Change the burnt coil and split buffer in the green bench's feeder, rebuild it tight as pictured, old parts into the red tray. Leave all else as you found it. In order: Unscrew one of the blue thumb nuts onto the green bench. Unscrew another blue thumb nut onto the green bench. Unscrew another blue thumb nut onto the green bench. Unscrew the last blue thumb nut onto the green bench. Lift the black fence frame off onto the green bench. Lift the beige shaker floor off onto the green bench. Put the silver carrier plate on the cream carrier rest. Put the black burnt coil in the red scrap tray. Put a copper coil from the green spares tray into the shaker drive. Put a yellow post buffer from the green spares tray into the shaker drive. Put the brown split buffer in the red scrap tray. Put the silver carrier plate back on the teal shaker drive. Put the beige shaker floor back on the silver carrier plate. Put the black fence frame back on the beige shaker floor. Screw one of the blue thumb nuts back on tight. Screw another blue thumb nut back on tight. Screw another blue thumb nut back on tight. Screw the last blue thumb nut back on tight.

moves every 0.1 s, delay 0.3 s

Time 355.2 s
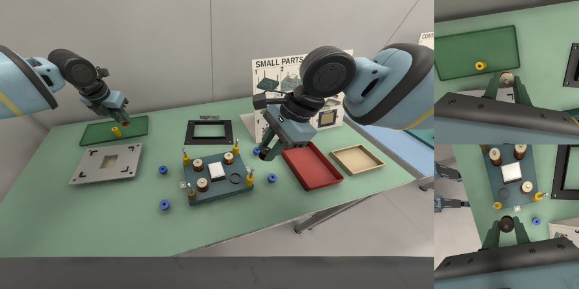C548 R539580313476597493474500597029e621536281 L423588357505597524598500480029e380530278 E500549

R545522511e519506478 L552488474499518500500e512491508
R544522512e516506479 L552487475500518500500e513491511
R544525511500500499500 L551491474499517500500e514493511
R542524511 L551489474500517499500e518492513
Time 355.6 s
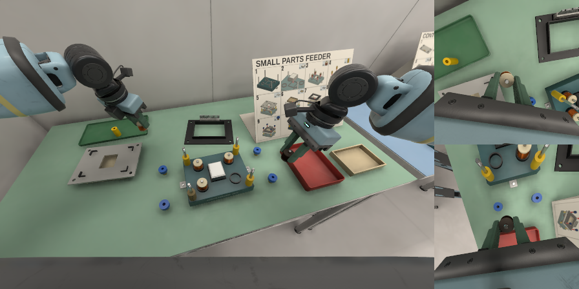C548 R558589318475597494475500597029e631541271 L445583346511597523590500456029e383527280 E500549

R531527508 L551489474500517500500e521491514
R519528504 L551490474500517500500e524491515
R509523502 L551494474500517500500
R502518501500500500515 L551500474499517500500
